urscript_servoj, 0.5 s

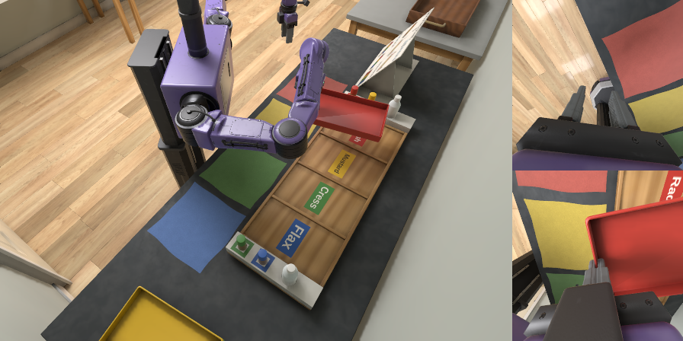R joints 95 18 97 100 -43 -120 52, 424 18 991, 1 0 -100, 95 -31 1, 3. L joints 76 105 116 127 60 121 5, 340 431 991, 0 -1 -100, 39 -92 0, 44. Torso joints 709. Base. Camera 315 -852 1800, -6 56 -83, 100 7 -3
servoj([1.6612, 0.3118, 1.6889, 1.7495, -0.7492, -2.0991, 0.9149]) # right
rq_move(246) # right
servoj([1.3182, 1.8385, 2.0289, 2.2083, 1.0393, 2.1036, 0.0839]) # left
rq_move(136) # left
set_torso([0.709])
set_base([0.000, 0.000, 0.0000])

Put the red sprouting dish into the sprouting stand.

servoj([1.6378, 0.2610, 1.6734, 1.6592, -0.8026, -2.0785, 0.8934]) # right
rq_move(255) # right
